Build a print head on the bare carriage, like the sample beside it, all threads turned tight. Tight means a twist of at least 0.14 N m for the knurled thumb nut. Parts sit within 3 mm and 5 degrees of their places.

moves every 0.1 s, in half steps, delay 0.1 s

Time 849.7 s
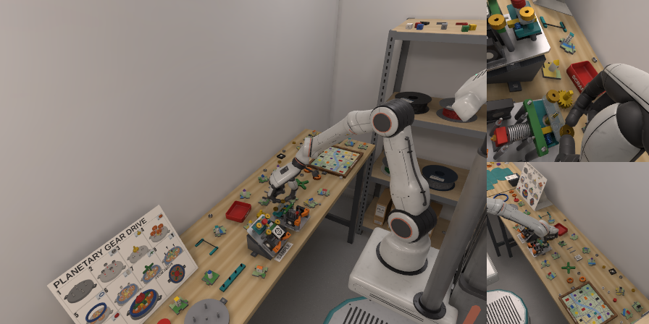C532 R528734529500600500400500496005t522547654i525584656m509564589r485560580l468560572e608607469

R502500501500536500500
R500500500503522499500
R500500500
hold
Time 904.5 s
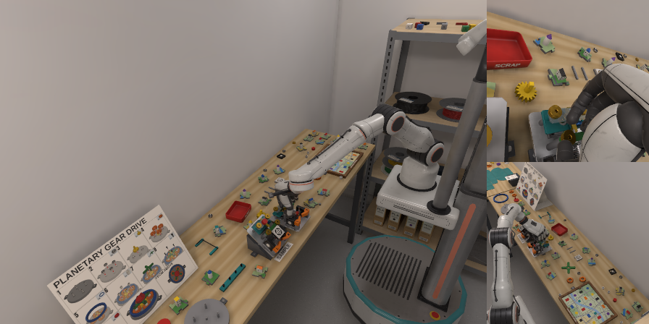C532 R526732511500600500477500597012t524542655i525589656m509562606r486557593l469555584e628636522

R521498474t501504499
R527496495t499500500
R532498506t499498501i500497500
R531500507i500495499
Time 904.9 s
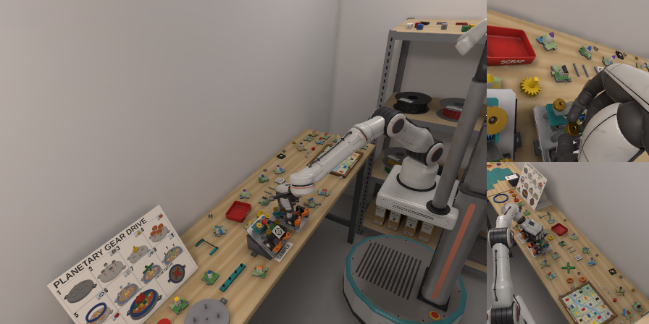C532 R529732508500600500477500597009t525547654i525592657m509562606r486557593l469555584e630633521

R518498522i500494499
R499498538
R485498529
R478498507i500500499
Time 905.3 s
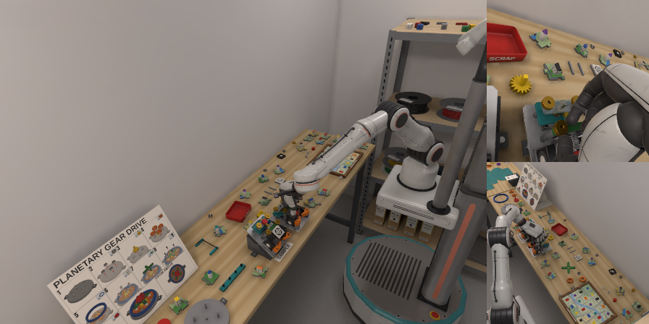C532 R531732513500600500477500597011t524542656i525587657m509562605r486557593l469555584e631631524

R473500498i500501500
R472500496t504506498
R486500480t504508497
R504500465t503509497
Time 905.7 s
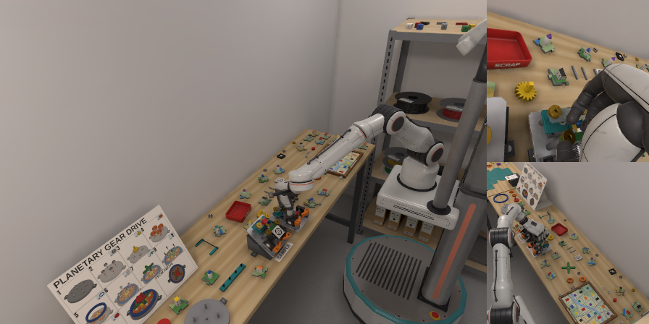C532 R526732511500600500477500597012t524542656i525588657m509562606r486557593l469555584e628636522

R519498473t501504499
R527498495t500499501
R532498506t499497501i500497499
R531498507
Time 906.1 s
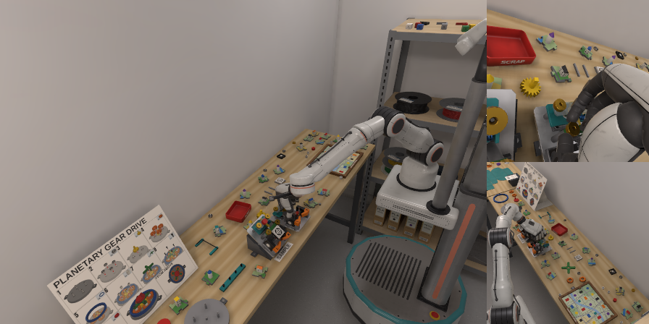C532 R529732508500600500477500597009t526547654i525592658m509562606r486557593l469555584e630633521

R518498522i500495498
R499498536i500495498
R483498528i500498499
R478498507i500500501
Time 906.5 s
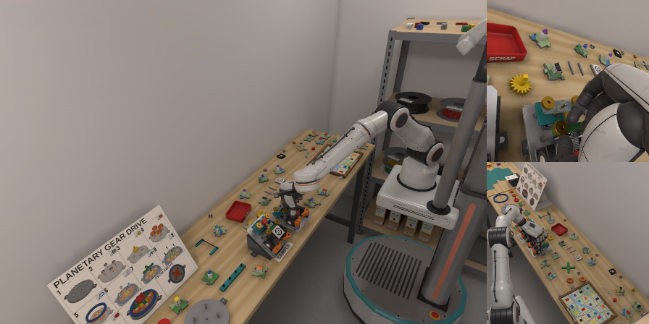C532 R531732513500600500477500597011t524542655i525588656m509562605r486557593l469555584e631631524

R473500498t502504499i500501500
R472500494t504506499
R486502480t505508498
R504500465t503508498
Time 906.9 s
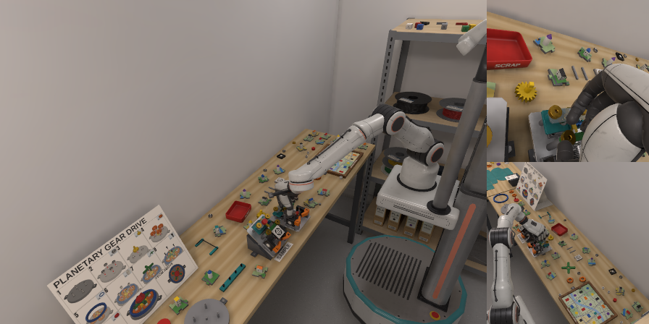C532 R526732511500600500477500597012t524542655i525589656m509562606r486557593l469555584e628636522

R521498474
R527496495t499499500
R532498506i500497500
R531498507i500495499
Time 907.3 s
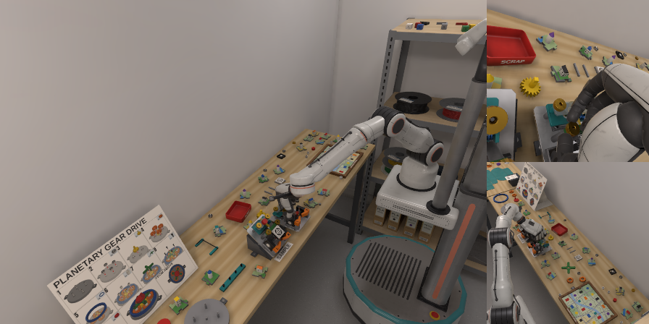C532 R529732508500600500477500597009t525547654i525592657m509562606r486557593l469555584e630634521

R518498522i500494499
R499498538
R485498529i500498499
R478498507i500500499
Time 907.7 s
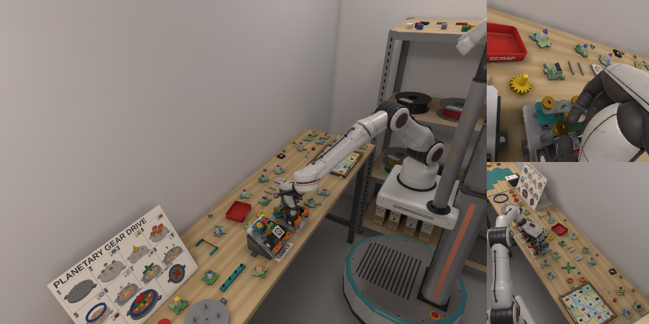C532 R531732513500600500477500597011t523542655i525587657m509562605r486557593l469555584e631631524

R473500498t502504500i500501500
R472500496t504505499
R486502480t505507499
R504502465t504508498
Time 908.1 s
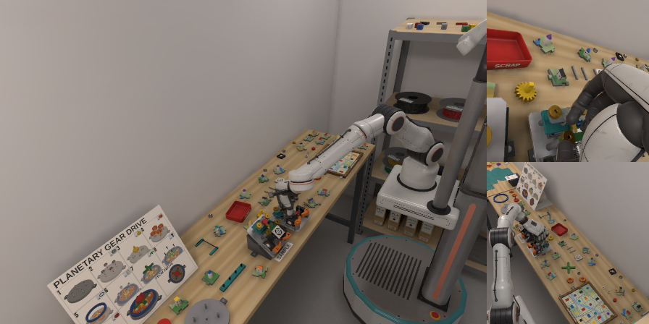C532 R526732511500600500477500597012t524542655i525588657m509562606r486557593l469555584e628636522

R521498474t501504499
R527496495t499500500
R532498506t498498501i500497499
R531498507i500495498
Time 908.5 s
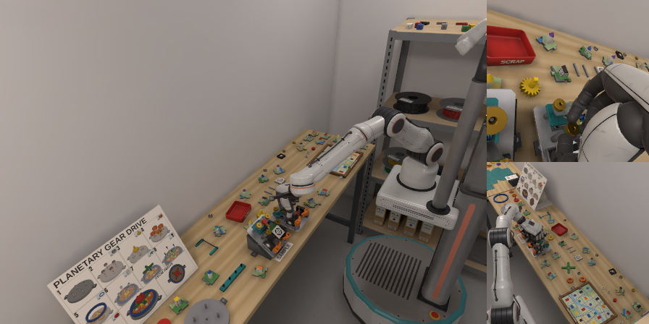C532 R529732508500600500477500597009t525547654i525592658m509562606r486557593l469555584e630633521

R518498522
R499498538t500499500i501495498
R483498528i500498500
R478498507i500500501
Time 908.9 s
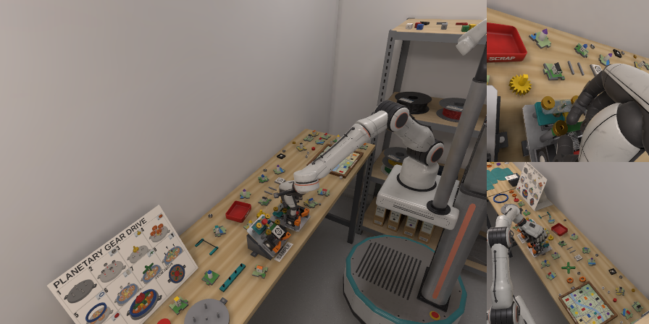C532 R531732513500600500477500597011t523542656i525588656m509562605r486557593l469555584e631631524

R474500497t503504499
R472500494t505506498i500501500
R486500480t505508498
R504500465t503508498
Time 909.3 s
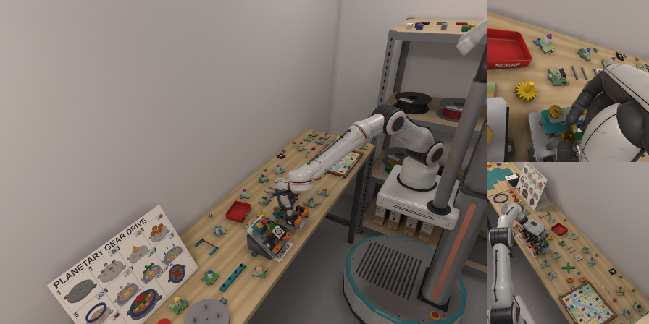C532 R526732511500600500477500597012t524542655i525588657m509562606r486557593l469555584e628636522

R521498474t501503499
R527498497t499499500
R532498506i500497499
R531498507i500495499
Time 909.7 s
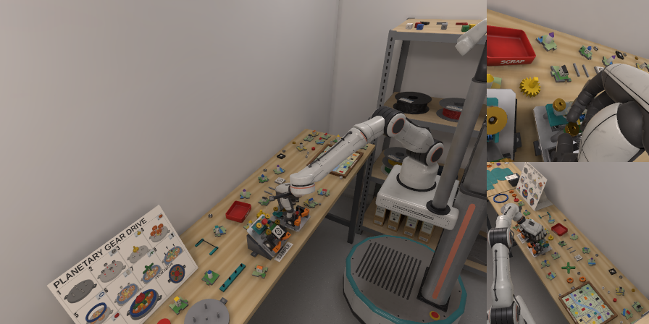C532 R529732508500600500477500597009t526547654i525592658m509562606r486557593l469555584e630633521

R518498522i500494498
R499498538t499499500
R483498528i500498499
R476498506i500501500
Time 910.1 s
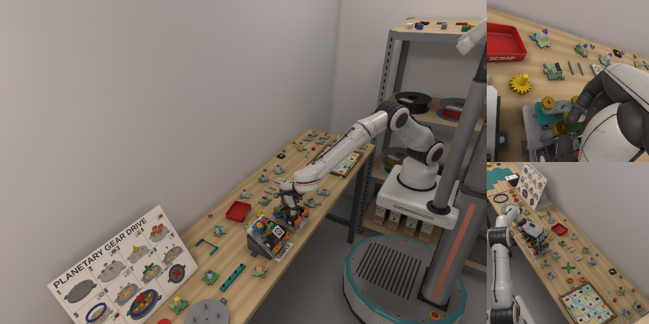C532 R531732513500600500477500597011t523542655i525587656m509562605r486557593l469555584e631631524

R474500497
R474500495t505506499
R486502480t505507499
R503500465t504508499
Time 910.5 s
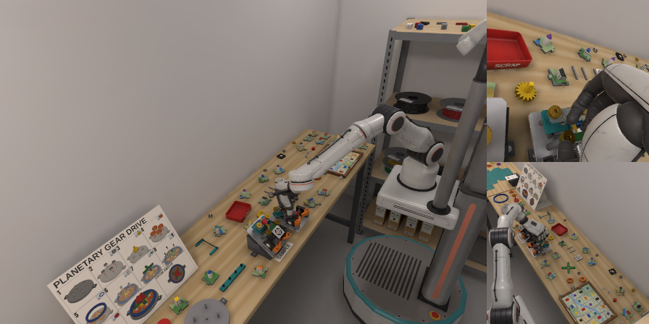C532 R526732511500600500477500597012t524542655i525588656m509562606r486557593l469555584e628636522

R509498471t501503500
R506496489t499499500
hold
Rt499498500i500497499
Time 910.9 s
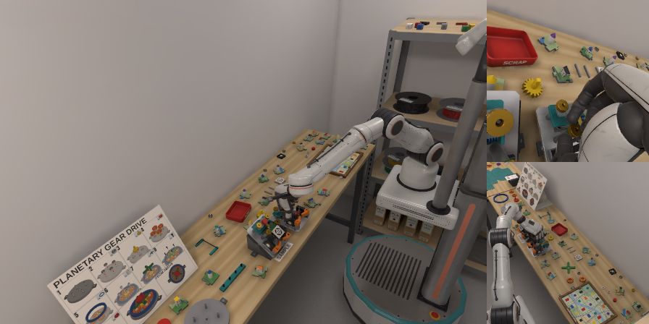C532 R527732507500600500478500597008t525547654i525590657m509562606r486557593l469555584e628637520

R504498500
R515498501i500496499
R526498505
R534498506i500495499
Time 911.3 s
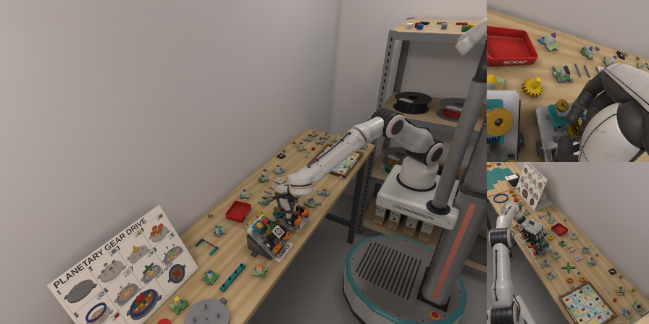C532 R528732508500600500477500597010t525545654i525591657m509562606r486557593l469555584e629635521

R534500506
R518498520i501493498
R499498536
R485498529i500498499
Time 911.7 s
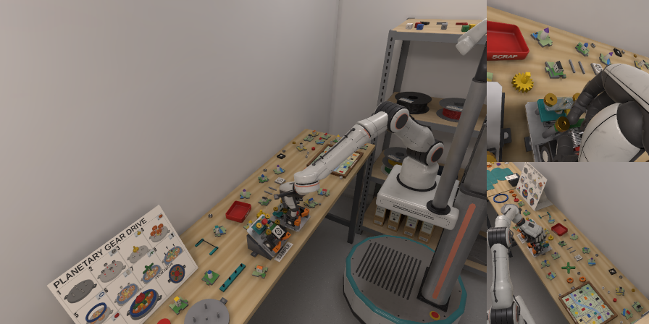C532 R532732511500600500477500597008t525545654i525586656m509562605r486557593l469555584e632631523

R478500507i500502500
R473500498t502504499
R472500494t504506499
R486502480t504508498
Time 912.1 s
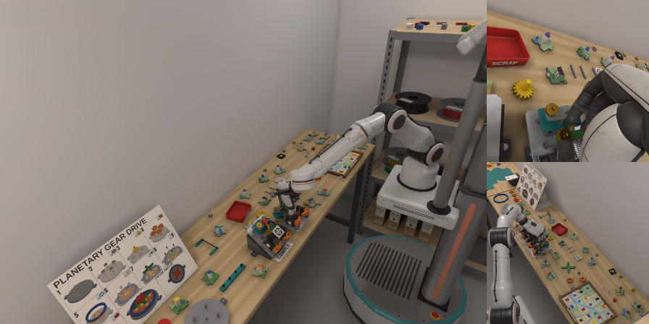C532 R527732512500600500477500597013t522540656i525587656m509562606r486557593l469555584e628635522

R504502465t504508498
R521498474t501504499
R527496495t499499500
R532498506t499497501
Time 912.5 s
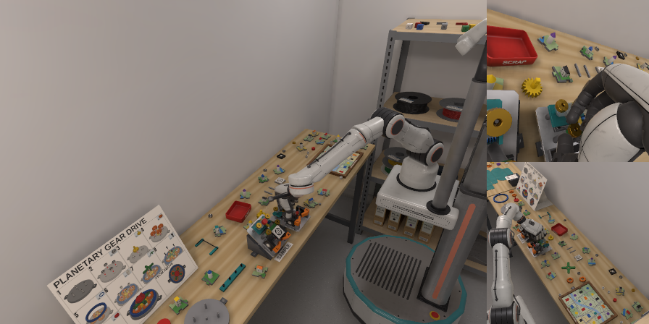C532 R528732508500600500477500597007t526548654i525591657m509562606r486557593l469555584e629635521

R531500507t499497501i499496499
R518498522i500495499
R500498534
R487498517
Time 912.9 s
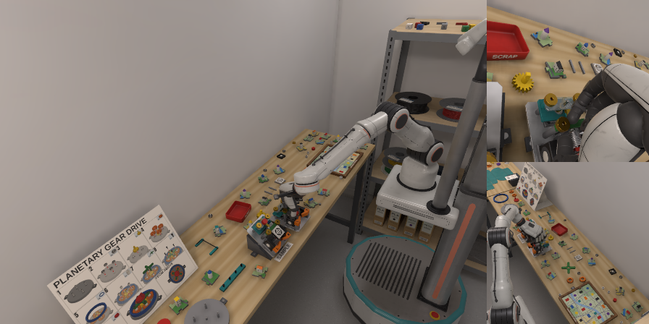C532 R532732511500600500477500597009t524545655i525588657m509562605r486557593l469555584e631631523

R483498487501498498500i499500500
R489500485500486500500i500501500
R496500494500470500500t501502499
R501496503500454500500t500501500
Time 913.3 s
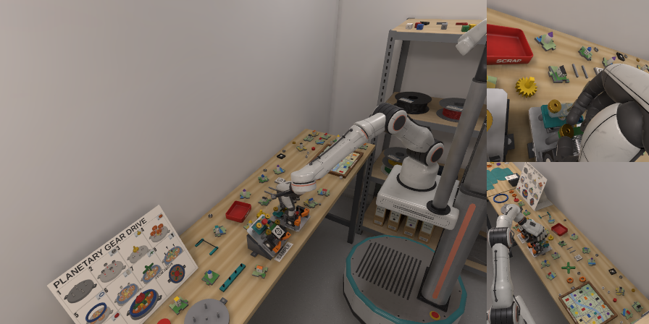C532 R529733510501600500470500595009t524544655i525588657m509562605r486557593l469555584e632631523

R501498503499444502500
R501498503499440502500
R504498501497440501500
R504498501497450501500
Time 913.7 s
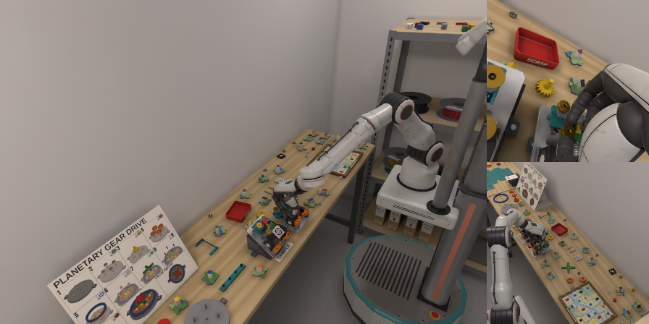C532 R529733510501600501433500575009t524545655i525589657m509562606r486557593l469555584e640622529

R501496503499464502500
R501496503499480502500
R502498501t500501499
R502498501
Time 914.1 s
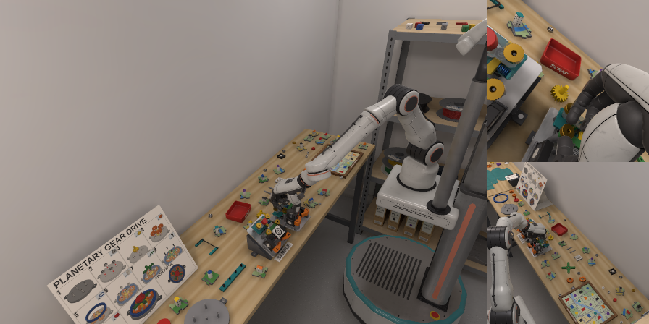C532 R529733511500600501418500557009t524545655i525589656m509562606r486557593l469555584e642619531

hold
Ri500497500
Rt500499500i500495500
R501498503t500499500
Ri500495500
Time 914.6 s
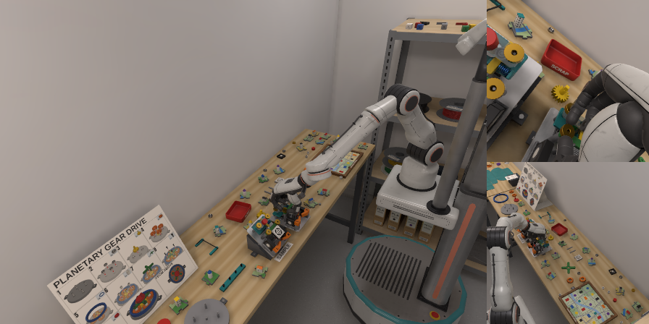C532 R529733511500600500418500557008t524544655i525586657m509562605r486557593l469555584e642619531

Rt501505499i501497498m500500499
Rt501513495i502490494m500500496r500501497l501501497
Rt502520491i503484490m500500495r500500496l501501496
Rt502520491i503483490m500500495r500500496
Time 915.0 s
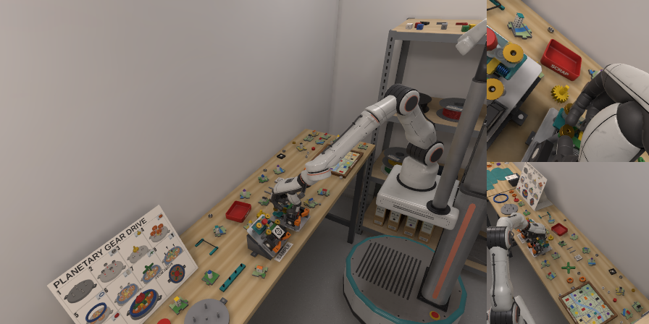C532 R529733511500600500418500558005t525546654i526584656m509562603r486557592l470556583e642619531

Rt502520492i503482491m500500495r500500496l501501496
Rm500500496r500500496
Rm500500496r500501496l501501497
Ri504482490m500500496r500501496l500501497
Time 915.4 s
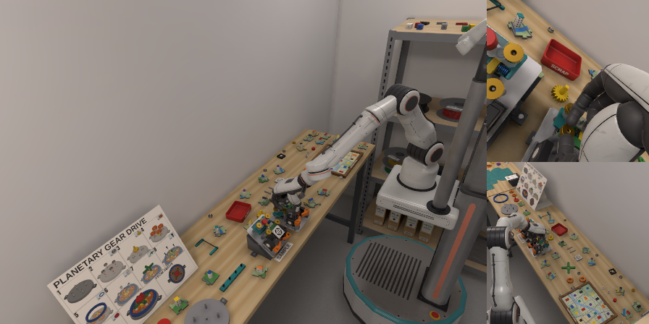C532 R529732511500600500418500558004t524547654i525583656m509562597r486557587l470557578e642619531

Rm500500496r500501496l500501497
Rt503519491m500500496r500501496l500501497
R502498501500502500500m500501496r499501497l500501497
R502498501500516500500
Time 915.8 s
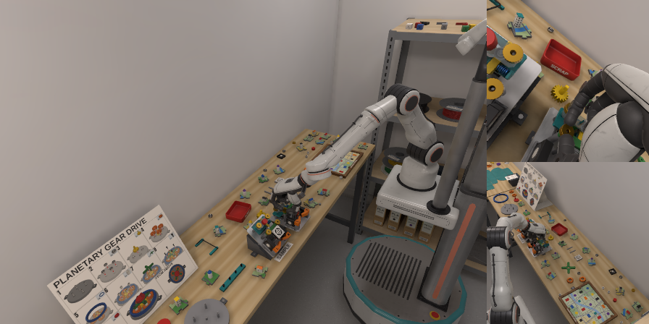C532 R529732511500600500418500558004t524548654i528583656m509562592r486559582l469558574e642619531

R502498501500532500500m500502498r499502498
R502498501500540500500
R502498501500540500500
R502498501500542500500
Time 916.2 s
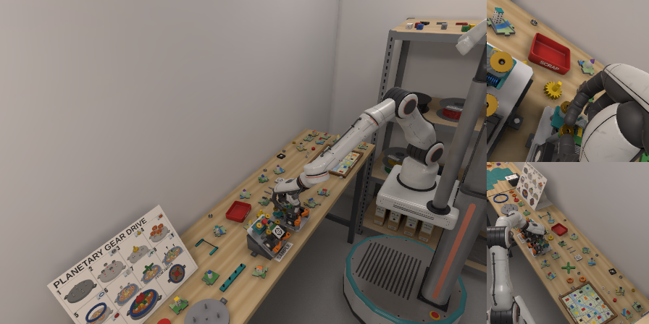C532 R529732511500600500434500575004t523548654i528583656m509564589r485560580l469559573e638623528

R502498501500542500500
R502498501503540499500
R502498501503542499500
R502498501500542500500t506520491r500501499
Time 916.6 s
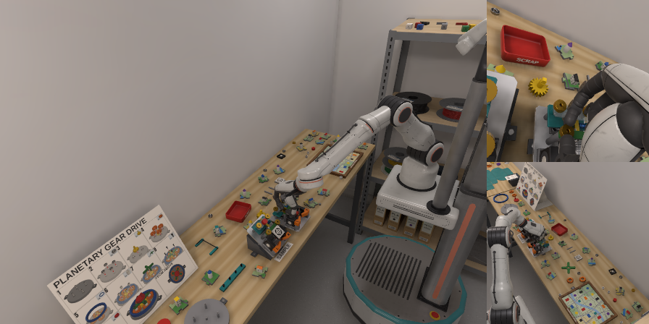C532 R529733510500600500461500592004t522548654i528583656m509564589r485560580l469559572e632630523

R502498501500540500500
R502498501500540500500
R503498499500542500500
R503498499500542500500
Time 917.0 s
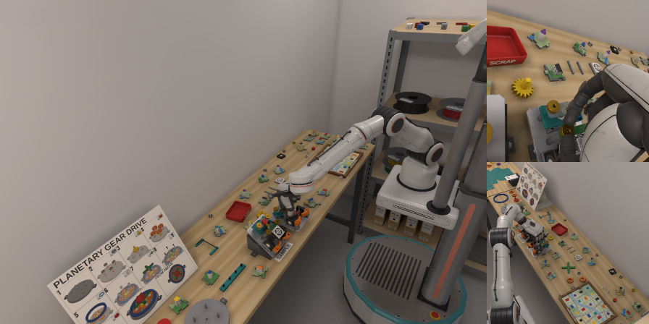C532 R529733510500600500491500600004t522548654i529583656m509564589r486561579l469559572e626639521

R503498499500542500500t508519490
R503498499500542500500
R503498499501538498500
R503498499501524498500
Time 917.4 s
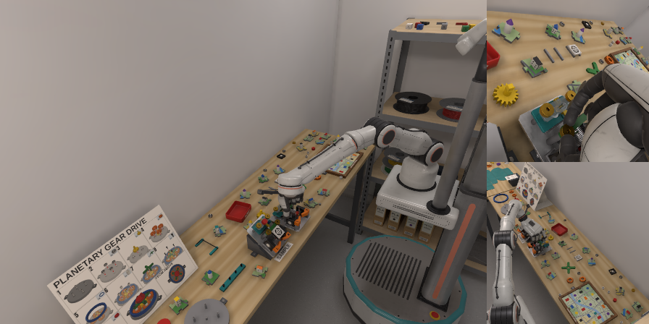C532 R529733510500600500522500598004t521548654i529583656m509564589r486561579l469559572e619651519

hold
hold
Rt507515493i500486492
Rt503505498i500495498
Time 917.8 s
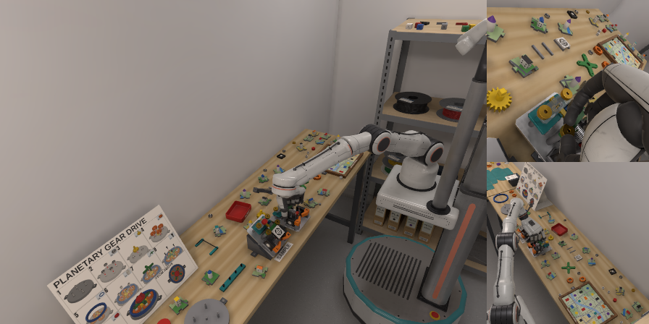C532 R529733510500600500529500596004t521548654i528583656m509564589r486561579l469559572e618653519

Rt500499500i501500500
Rt499499500i501501500
Rt499498500i500501499
Rt500498500i500502499
Rt500497500i500502500
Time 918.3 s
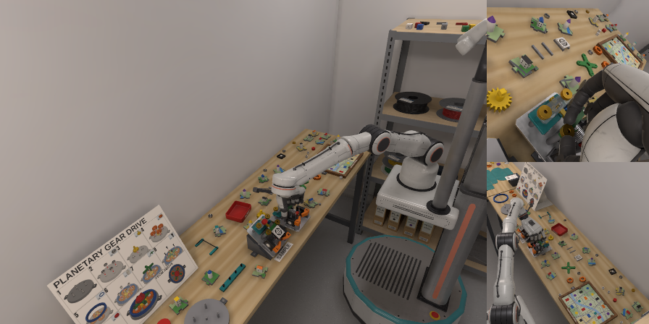C532 R529732510500600500529500596008t521546654i529586657m509564589r486561579l469559572e618653519

R504498501t500497500i500502500
R504498501499500502500t500499500
Rm500500501r500500501l500500501
R501498503500498500500t502501500i498501500m500499507r500499502l501497504
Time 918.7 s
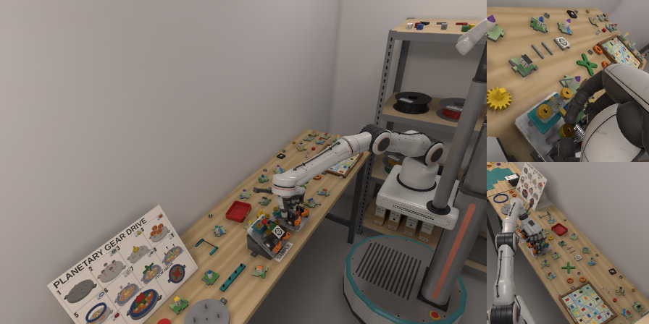C532 R529733510500600500529500596011t521544654i529588656m509564589r486561580l469559572e618652519

R501498503500482500500t502500501i497501500m500497511r501497509l500497508
R501498503500462500500t502500501i497501500m500498511r501498506l500498505
R503494503500444500500m500500508r500499503l501500503
R503496503500430500500t501500500m500501505r499498505l501500502
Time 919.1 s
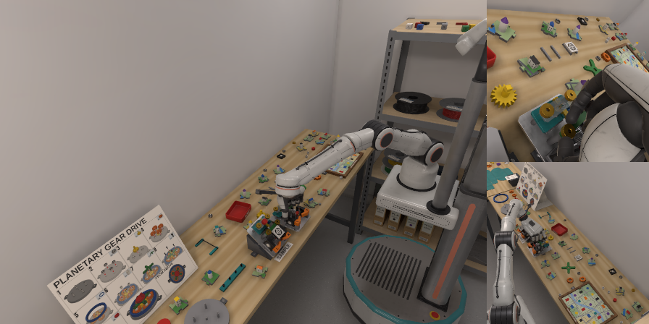C532 R529733510500600500510500600010t523544655i526589656m509561601r487558587l469556579e623643520

R502496501499422502500m500500503
R502496501499422502500l500500502
R501496503499420502500r500501502l500500502
R503496503497422501500r500501502l501500502
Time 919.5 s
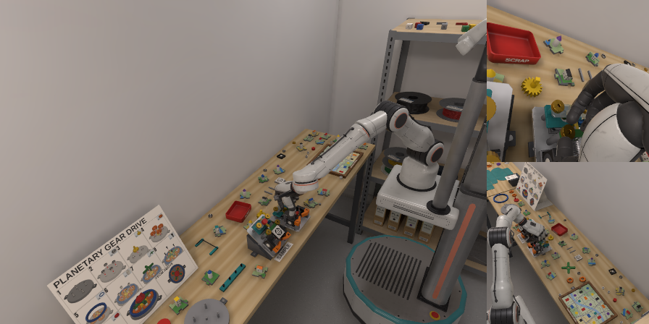C532 R529733510501600501453500588011t524544655i525589656m509562605r486556591l469556581e636626526

R504496501497434501500l501500502
R501496503499450502500t500501500l501500502
R501498503499470502500m500500501
Ri499500500
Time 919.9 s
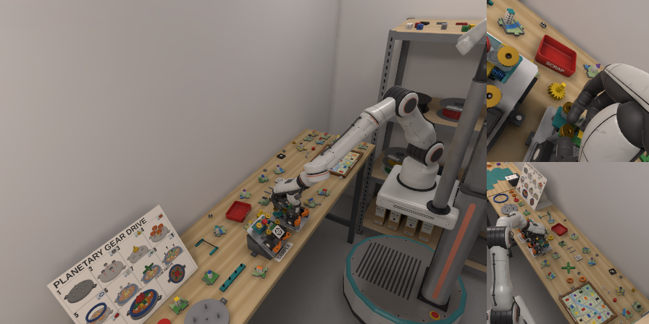C532 R529732511501600501419500559010t524544655i525589656m509562605r486557593l470556584e642619531

R502498501
hold
Rt500502500i500498500
Rt500505500i500495500
Rt500499500
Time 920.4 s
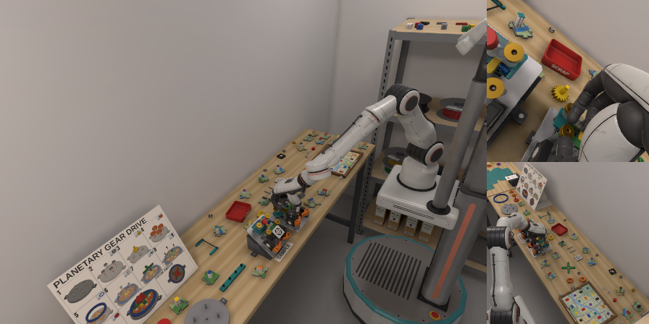C532 R529733511500600500418500557009t524545655i525589656m509561605r486557593l470556584e642619531

Rt500499500i500495500
Rt500502499i500498499
Rt501511495i501491495m500500497r500501497l500500498
Rt502519492i503485492m500499495r500500496l501500496
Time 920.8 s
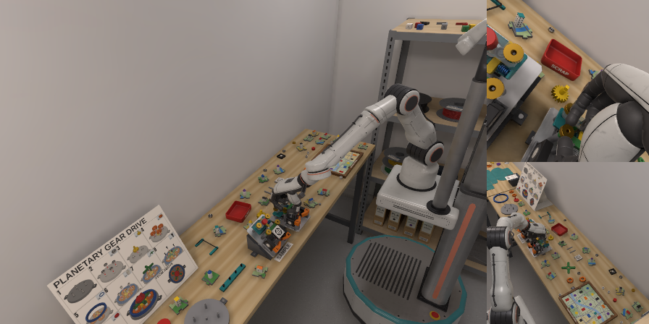C532 R529733511500600500418500557007t524545655i525585656m509561605r486557593l470556584e642619532

Rt503521490i504482490r500500496
Rm500500495r500500496l501501496
Rt502520492i503482491m500500495r500500496l501501496
Rr500501496
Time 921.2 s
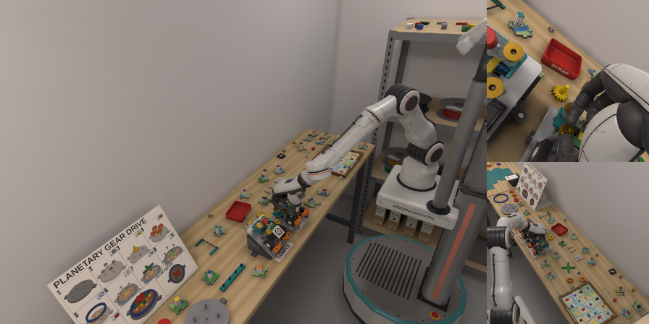C532 R529733511500600500418500557003t525548654i527584656m509561599r486557588l470557579e643619532

Rm500500496r500501496l500501497
Rt503520491m500500496r500501496l500501497
hold
R501498503500502500500m500501497r499501497l500501497
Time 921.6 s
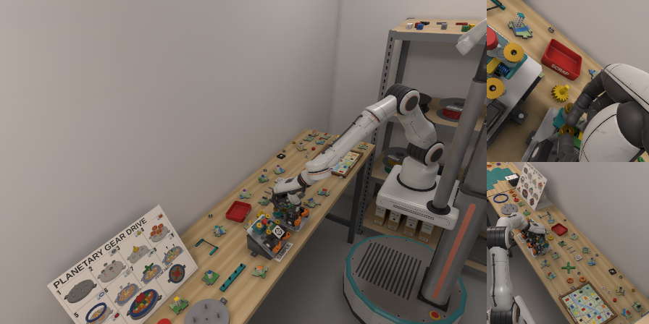C532 R529732511500600500418500557003t524548654i525584656m509561593r486558583l470558575e643619531

R501498503500516500500
R502498501500532500500m500502498r499502498l500501498
R502498501500540500500
R502498501500542500500m500502498r500502499
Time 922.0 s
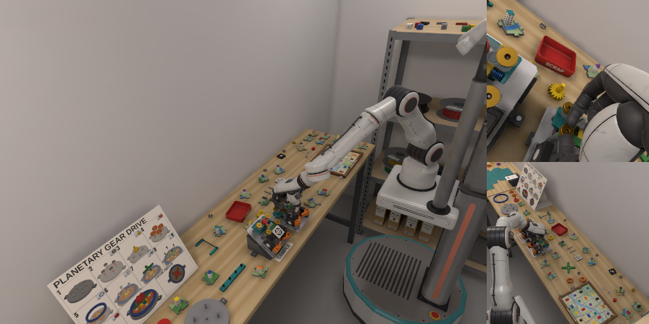C532 R529732511500600500428500570004t523548654i526583656m509563591r486559580l469559573e640622529

R502498501500540500500
R504498501502540501500
R504498501503542499500
R503500499501542498500
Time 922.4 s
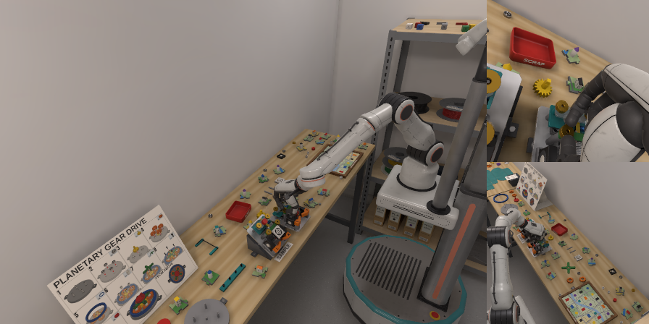C532 R529732511499600500453500588004t521548655i526583656m509564589r486561580l469559572e634628525

R501500498500542500500
R503500499500540500500t509520490
R501500498499532497500
R501500498499522497500
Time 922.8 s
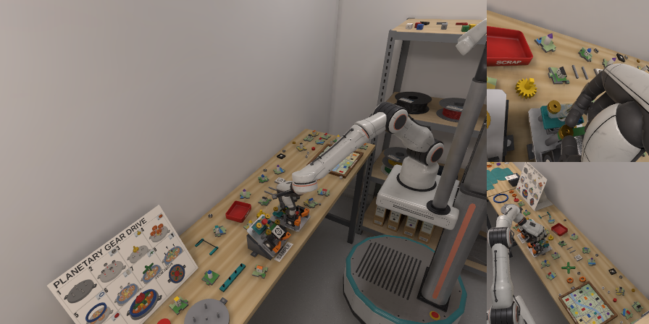C532 R529732511499600500481499598004t518548655i526582655m509564589r486561580l469559572e629635522

R501500498498516499500
R499500497500514500500
R498500499501514498500t511520490i503484492
R498500499498514499500
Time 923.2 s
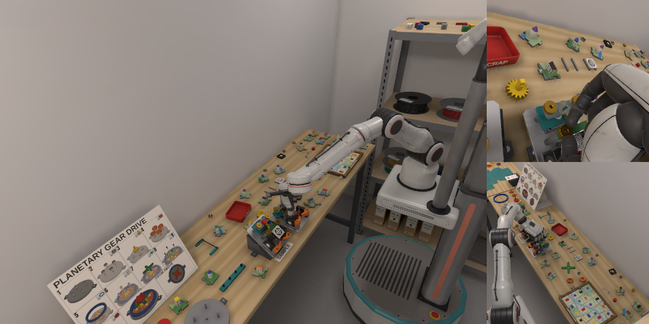C532 R530732511499600501493499600003t518549654i526582655m509564589r486561580l469559572e626639521

R499500497498514499500
R499500497498514499500
R497500497498514499500t512520490
R496500499500514500500
